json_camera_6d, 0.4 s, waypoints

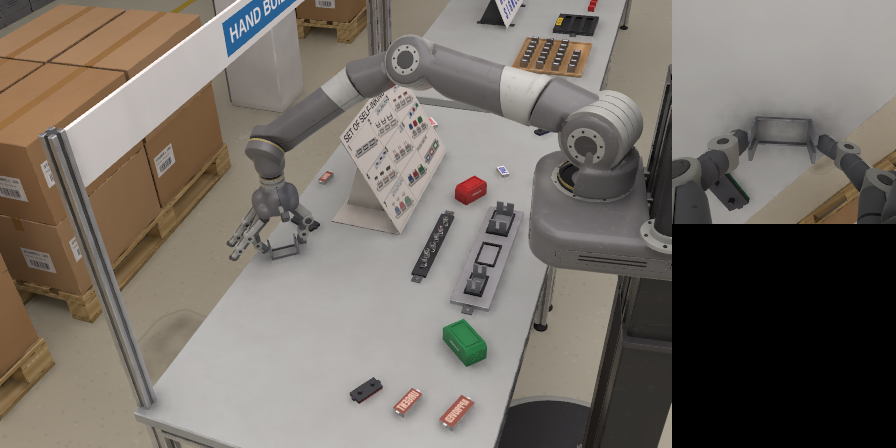R -136 43 1828, 8 79 60, -96 23 -18, 74, tips 0 -51 176, 30 125 157, 0 47 178, -30 121 160. Base. Camera 2028, -7 -79 -60
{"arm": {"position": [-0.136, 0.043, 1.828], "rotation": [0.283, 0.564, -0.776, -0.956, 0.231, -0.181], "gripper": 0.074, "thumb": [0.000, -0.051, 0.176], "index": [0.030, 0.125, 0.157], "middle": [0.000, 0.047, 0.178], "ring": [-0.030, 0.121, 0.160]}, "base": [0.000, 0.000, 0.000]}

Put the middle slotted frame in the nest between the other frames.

{"arm": {"position": [-0.136, 0.042, 1.828], "rotation": [0.282, 0.566, -0.774, -0.957, 0.229, -0.181], "gripper": 0.051, "thumb": [0.000, -0.039, 0.175], "index": [0.030, 0.118, 0.163], "middle": [0.000, 0.029, 0.176], "ring": [-0.030, 0.118, 0.162]}, "base": [0.000, 0.000, 0.000]}
